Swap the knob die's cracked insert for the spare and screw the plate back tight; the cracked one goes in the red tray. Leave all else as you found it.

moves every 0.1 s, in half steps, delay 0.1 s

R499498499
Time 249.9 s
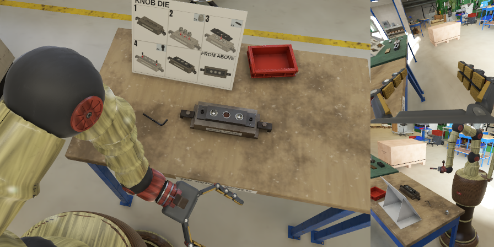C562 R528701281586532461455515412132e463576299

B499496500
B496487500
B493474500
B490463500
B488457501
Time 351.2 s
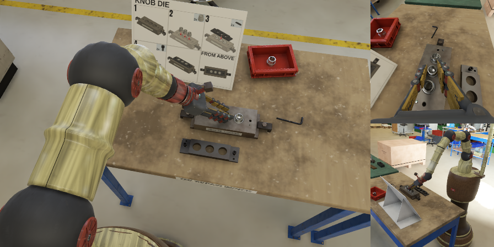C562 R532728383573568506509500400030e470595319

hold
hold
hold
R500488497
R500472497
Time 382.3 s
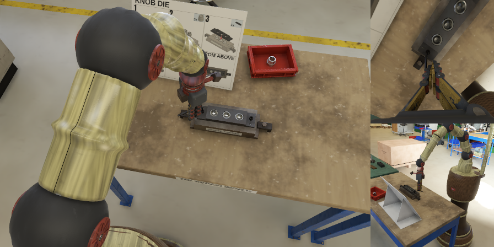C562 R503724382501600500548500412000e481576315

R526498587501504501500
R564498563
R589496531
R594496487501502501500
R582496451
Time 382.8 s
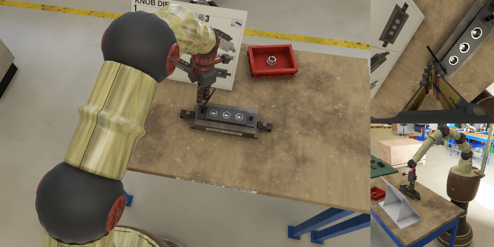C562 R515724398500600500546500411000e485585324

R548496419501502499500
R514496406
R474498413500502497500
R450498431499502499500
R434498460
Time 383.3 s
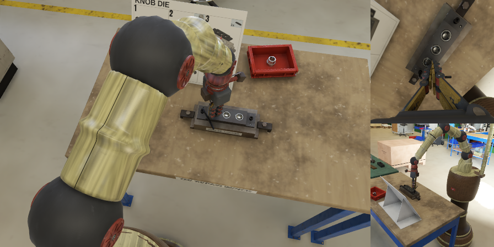C562 R521724379500600501545501410000e490579314

R431498483499502501500
R438498505
R445498515
R457498523
R468498522500502500500
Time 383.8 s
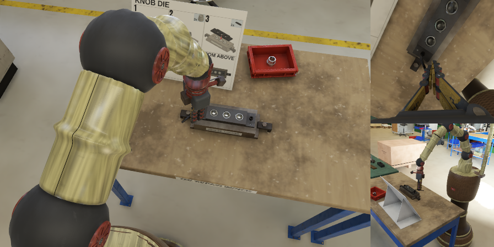C562 R506724377500600500544500410000e482575313

R484496515
R493496504
Re503502514
hold
hold
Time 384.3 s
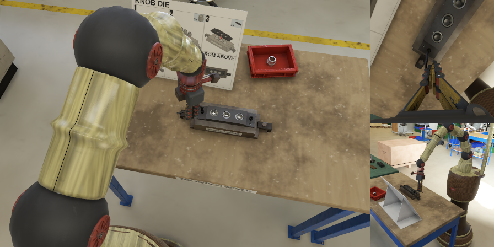C562 R502724380500600500543500410000e480576315

hold
hold
hold
hold
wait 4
R494496524
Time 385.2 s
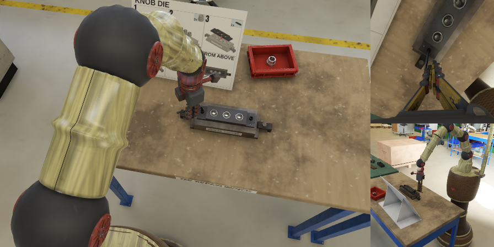C562 R502724380500600500543500410000e480575315

R490496551
R504496575
R530498580
R560498564
R582498535
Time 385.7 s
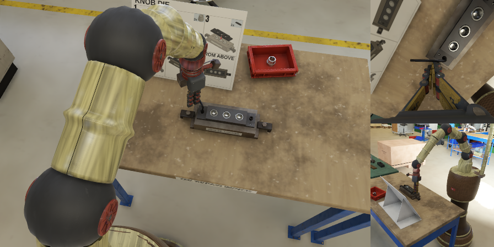C562 R505724395500600500543500410000e480581322

R589496493
R581496460
R556496432
R528496417
R497496418
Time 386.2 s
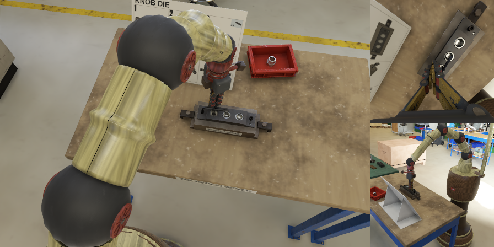C562 R523724389500600501543501410000e490584320

R474498429
R454498449
R448498465
R447496483
R452498493
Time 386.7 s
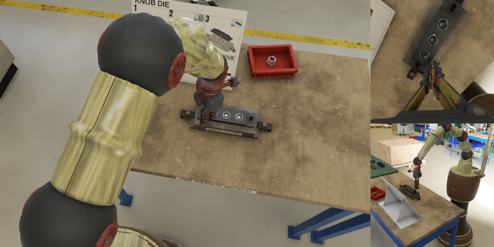C562 R516724376501600501543501410000e487576313

R455498502
R461498507499500501500
R461498510
R464498513
R467498515
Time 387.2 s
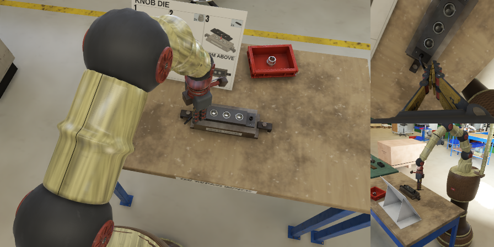C562 R508724377501600500542500409000e482575313

R470498521
R472498524
R475498523
R478498518
hold
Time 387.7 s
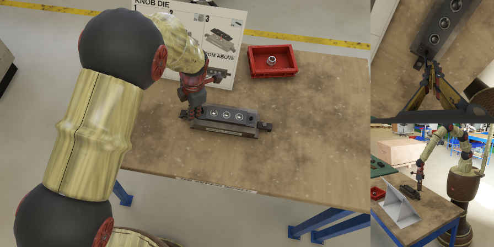C562 R504724379501600499542499409000e480576315

hold
R485498513
hold
R489496509
R496496499
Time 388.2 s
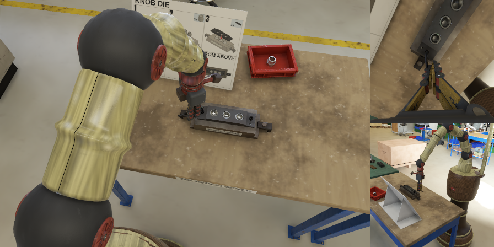C562 R504724380501600499542499409000e480576316

R500490492
R502480489
R503466491501498501522
R506452497
R507458507501498499500
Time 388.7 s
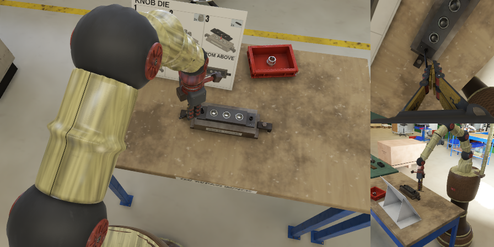C562 R504720378500600500543500410000e480573313

R514474524503494494500
R517498532504494493500
R517516529503494494500
R510528515
R504532504501498499500
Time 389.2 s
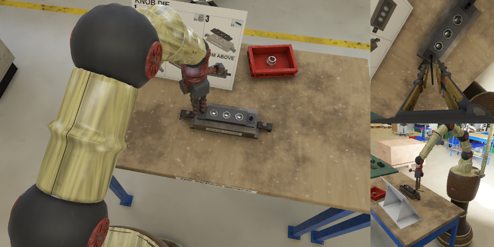C562 R507719384504600502547500412022e480573313

R501526499
R500512497501500499500
hold
R499496499
R499498499500500500478
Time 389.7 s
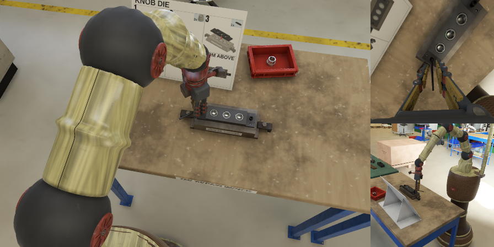C562 R508723384505600503547500412022e481577316

hold
hold
hold
R500496497
hold
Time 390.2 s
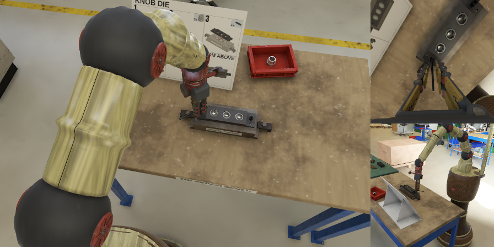C562 R508723385505600502547500412017e481577316

hold
hold
hold
hold
hold
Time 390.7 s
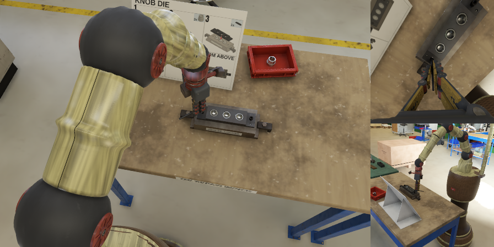C562 R508723384505600502547500412005e481577316

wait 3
R500496500
hold
hold
R501496501497500506500
R503492503495500511500
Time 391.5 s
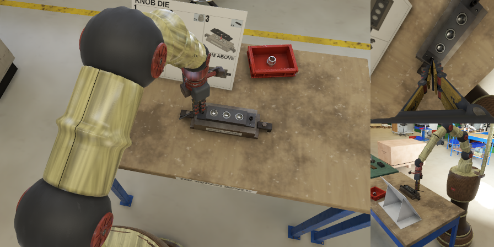C562 R508723384504600502547500412005e481577316

R503488500495500511500
R501482499
R501476499
R506474497503502500500
R524476492500508500500
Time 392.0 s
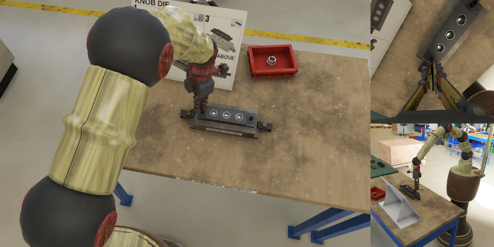C562 R509720385498600499547500412005e483577316

R548478490500516500500
R580480487500524500500
R603484484500530500500
R614490481500534500500
R614494481500534500500
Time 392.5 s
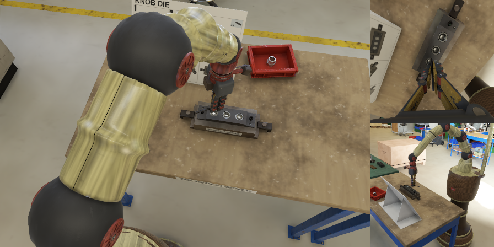C562 R526716383498600500530500405005e490576313

R605500481499532499500
R594502484500528497500
R569506488500522497500
R545506490501514499500
R521502495
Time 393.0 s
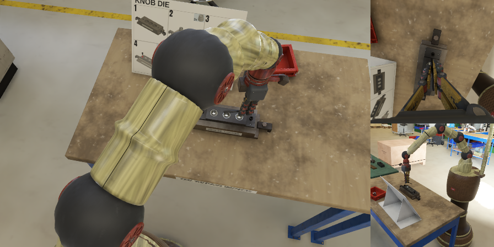C562 R549717379497600500506500400005e503582312

hold
hold
hold
R497498497
hold
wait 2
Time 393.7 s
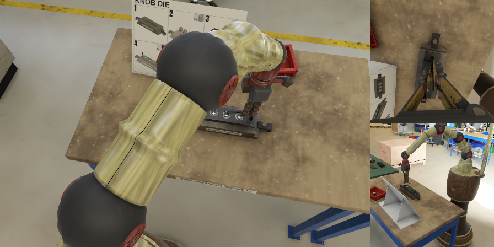C562 R551717379498600500505500400005e505583312

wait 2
R497502497497502500500
R497510497496502499500
R497512497
R499510499499500499500
R499504499
R497506497
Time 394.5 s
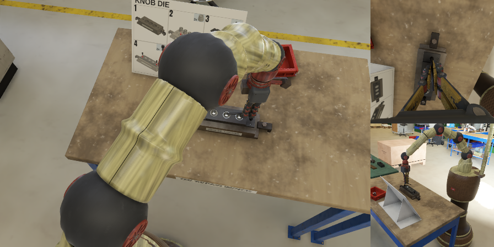C562 R551720379498600498504498400005e505585313

hold
R499500499
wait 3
R499498499500500500510
hold
hold
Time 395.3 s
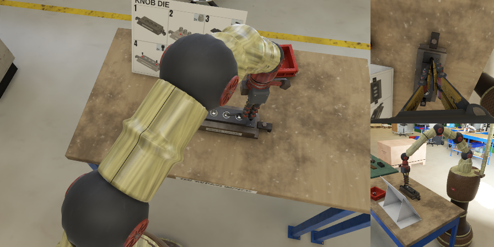C562 R551721379498600498504498400005e506586314

hold
hold
hold
R497492497
R497474497
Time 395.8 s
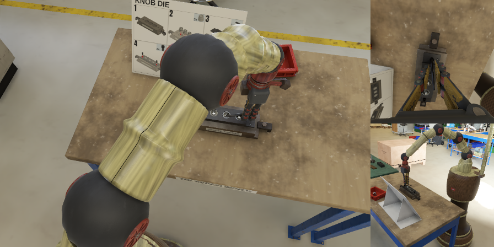C562 R551722379498600498504498400016e506586314

R498456496
R498452487
R495466473500500500484
R491484456501500499500
R491496448503500497500
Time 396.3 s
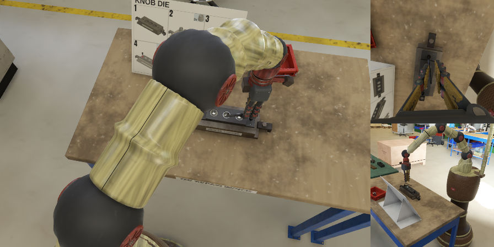C562 R551714375498600498504498400016e504581310

R493516458503500497500
R496532475503500497500
R495542490
R496536499
R486522509
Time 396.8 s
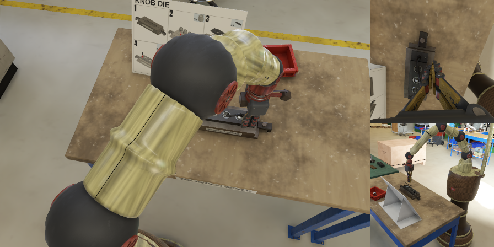C562 R550721368500600500504500400000e504579307

R478508518
R470500529
R473498541
R483498556
R501496566500502500500
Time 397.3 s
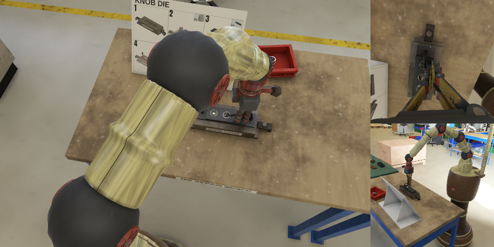C562 R545723376500600500504500400000e502582311

R529496571500506500500
R557498565500508500500
R583498534503510500500
R592498498503510500500
R581496455503510500500
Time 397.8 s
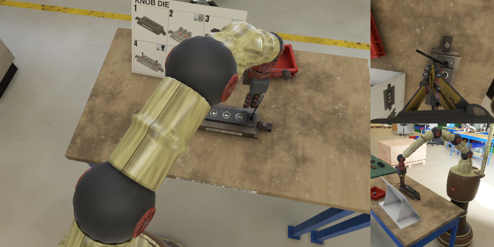C562 R557723390500600499498499400000e507593319

R557494424501508499500
R515496405501510499500
R477496407500510497500
R438496429499510499500
R414496458499508499500
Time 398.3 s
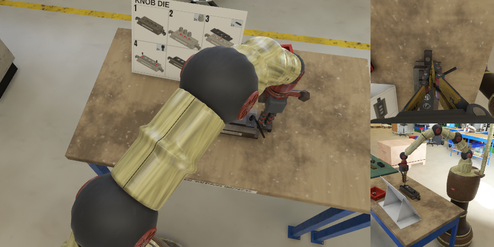C562 R564723371500600501489501401000e512588310

R405498502499508501500
R412498538499508501500
R444498574499510501500
R476498590499510501500
R521498588500510500500
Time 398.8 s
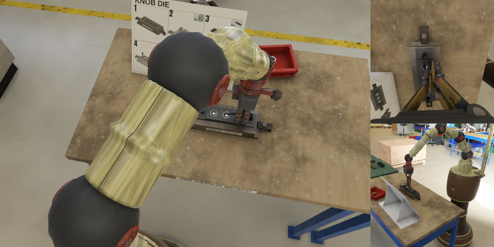C562 R545723378501600500482500402000e502583312

R556496572500508500500
R585496533501510501500
R595496495503510500500
R582496453503510500500
R557496430501508499500
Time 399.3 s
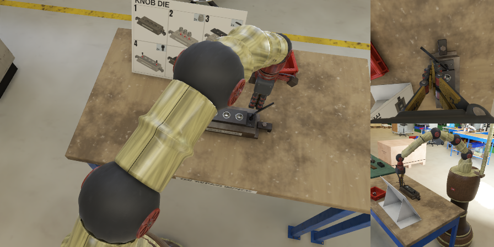C562 R562724388500600499473499404000e509595318

R528496444
R509496476
hold
hold
hold
